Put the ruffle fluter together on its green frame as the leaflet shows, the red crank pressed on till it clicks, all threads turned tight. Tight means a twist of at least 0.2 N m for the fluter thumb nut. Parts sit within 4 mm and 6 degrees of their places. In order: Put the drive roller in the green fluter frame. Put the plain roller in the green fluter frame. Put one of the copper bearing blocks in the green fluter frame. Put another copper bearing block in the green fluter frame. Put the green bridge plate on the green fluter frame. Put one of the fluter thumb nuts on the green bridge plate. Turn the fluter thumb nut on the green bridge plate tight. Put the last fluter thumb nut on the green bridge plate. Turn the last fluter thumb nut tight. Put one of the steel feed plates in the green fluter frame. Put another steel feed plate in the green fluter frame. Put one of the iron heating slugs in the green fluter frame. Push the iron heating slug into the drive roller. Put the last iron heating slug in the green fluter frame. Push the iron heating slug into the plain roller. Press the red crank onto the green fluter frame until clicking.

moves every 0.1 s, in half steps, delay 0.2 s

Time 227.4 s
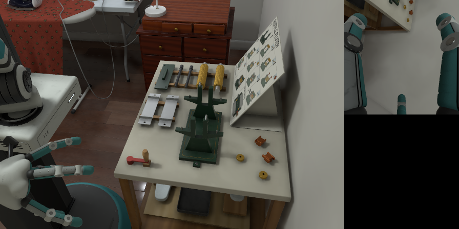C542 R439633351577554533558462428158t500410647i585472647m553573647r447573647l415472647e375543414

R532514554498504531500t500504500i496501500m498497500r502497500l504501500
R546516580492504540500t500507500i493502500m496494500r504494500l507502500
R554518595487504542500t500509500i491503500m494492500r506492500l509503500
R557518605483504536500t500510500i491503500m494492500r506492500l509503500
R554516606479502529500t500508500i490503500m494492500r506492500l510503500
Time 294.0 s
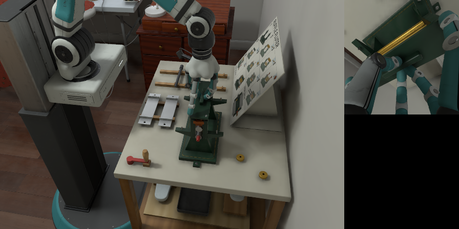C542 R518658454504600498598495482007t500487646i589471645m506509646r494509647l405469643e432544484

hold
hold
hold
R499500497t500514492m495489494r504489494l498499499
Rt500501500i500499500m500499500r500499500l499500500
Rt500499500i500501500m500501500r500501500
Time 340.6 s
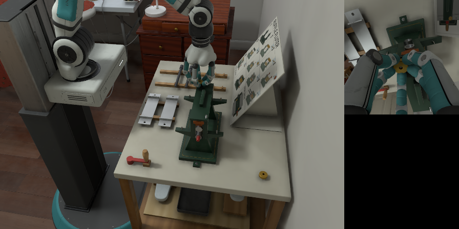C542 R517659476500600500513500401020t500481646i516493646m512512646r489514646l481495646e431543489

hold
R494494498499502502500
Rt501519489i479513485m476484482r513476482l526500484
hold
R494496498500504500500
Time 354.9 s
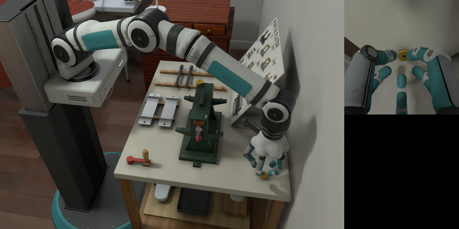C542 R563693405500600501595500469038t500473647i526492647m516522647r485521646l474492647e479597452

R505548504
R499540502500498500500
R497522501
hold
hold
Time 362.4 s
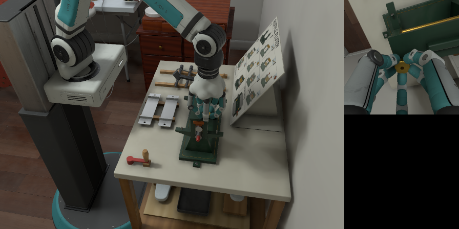C542 R519659432500600499600500498021t500482647i518494647m512515646r490515646l484494646e440548475

R501496498500602500500
R501496498500602500500
R501496498499602497500
R501496498499602497500
R501496498501602498500
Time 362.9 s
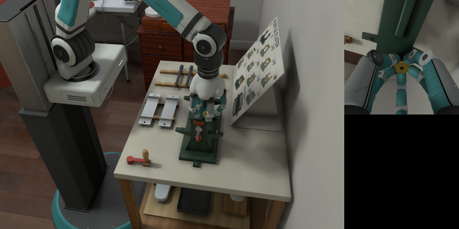C542 R519659432499600500554500416021t500482647i518494646m511515646r489515646l483494646e440548475

R501496498501602498500
R501496498498602499500m488486490r513487490
R501496498498602499500
R501498498499604497500
R499498496501604498500
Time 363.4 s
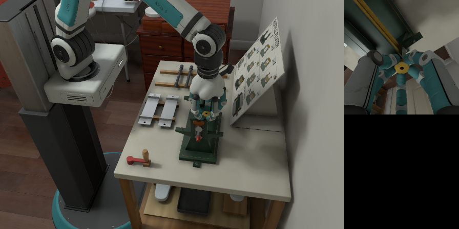C542 R519659432499600500469499405021t500482647i518494646m511516646r489515646l483494647e440548475

R499496496501602498500
R499498497498602499500t501512493i483505490m490487491r513488490l515505491
R499498497498602499500t500506497i492502496m495494496r506494496l507502496
R499498497500602500500t500499500i500499500m499500500r500499500l500499500
R499498497500574500500i501500500m500501500r499500500l500499500
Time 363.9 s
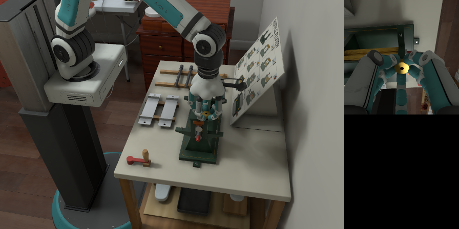C542 R519659432500600500404499474021t500482646i518495646m511516646r489515647l483495647e440548475

R499498497498532499500t500499500i501500500l500499500
Rm500500499r500500499l500499499
Rt500498500i502499500m501501499r499500499l499499499
R496498499501500498500t500494500i505498500m503504499r497503499l495498499
Rt500494500i505498500m504505500r497504499l493497500
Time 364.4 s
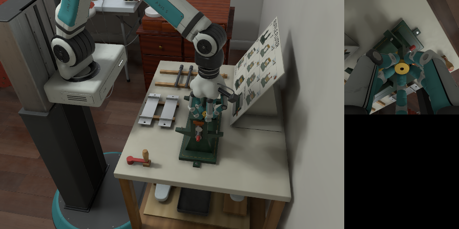C542 R519659432499600499404500527026t500480647i519494647m512518647r487518647l480494647e440548475

Rm503503500l495498500
Rm501501500r499502500l498499500
R497500501499472502500m500499500
R497498501499430502500i501500500r501500500
R498498499500406500500
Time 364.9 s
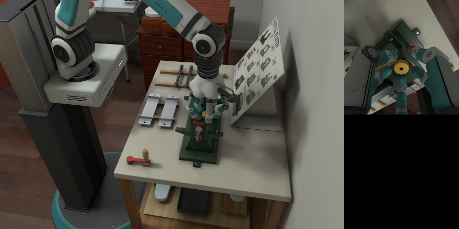C542 R519658432500600499404500527037t500474647i524492647m516522646r484521646l475492646e440548475

R498498499500398500500
R498498499502398501500
R498498499502398501500
R498498499500398500500
R497498501500398500500
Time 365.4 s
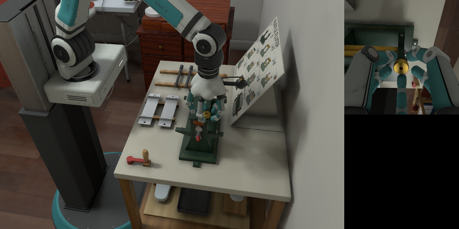C542 R519658432500600500416500446036t500474647i525492647m515521646r485521646l475491646e440548475

R497498501500398500500
R498498499500398500500
R498498499500398500500
R498498499500398500500
R498498499500398500500
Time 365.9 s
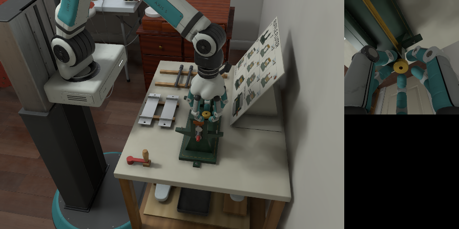C542 R519658432500600500499500400036t500474647i525492647m515521646r485521646l475491646e440548475

R498498499499398502500
R498498499499398502500
R498498499500398500500
R498498499500398500500
R497498501500398500500
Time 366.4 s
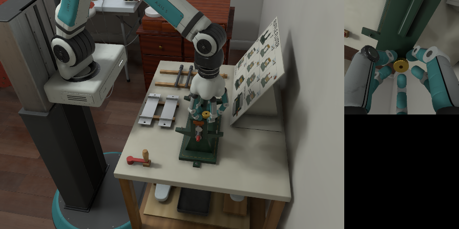C542 R519658432500600499588500452036t500474647i525492647m515521646r485521646l475491646e440548475

R497498501500398500500
R498498499500398500500
R498498499499398502500
R498498499499398502500
R498498499500398500500
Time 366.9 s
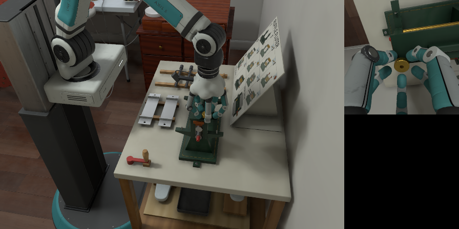C542 R519658432500600500588500547036t500474647i525492647m515521646r485521646l475491646e440548475

R496498499500398500500
R496496501500398500500
R497498501500398500500
R498498499500398500500
R498498499500398500500t500503500i497501500m499499500r501498500l502501500
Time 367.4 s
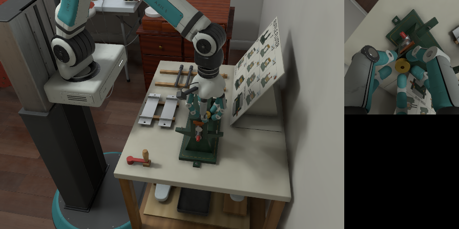C542 R519658432500600499520501598036t500474647i525492647m515521646r485521646l475491646e440548475

R498498499500398500500t500505500i495501500m497497500r502496500l504502500
R498498499500410500500t500505500
R498498499500450500500t500505500i495502500m497497500r502496500l504501500
R498498499500486500500t500505500i495502500m498496500r503497500l504501500
Rt500505500i495502500m498496500r503497500l504501500
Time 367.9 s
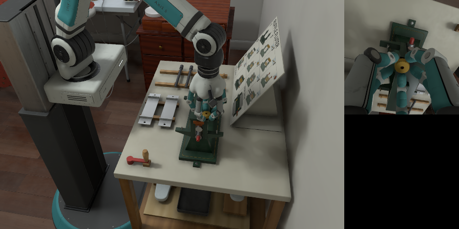C542 R519658432500600500432500573029t500479647i521493647m513519646r486519646l478493646e440548475

Rt500501500m501500500r500501500l504501500
R497500501500514500500t500500499i499500499l505501500
R497500501500552500500t500506497i493502496m496494497r504494497l505502497
R497500501500588500500t500511495i486505493m491488494r509488494l511503494
R498498499500600500500t500515492i480508488m487484489r512484489l516505489
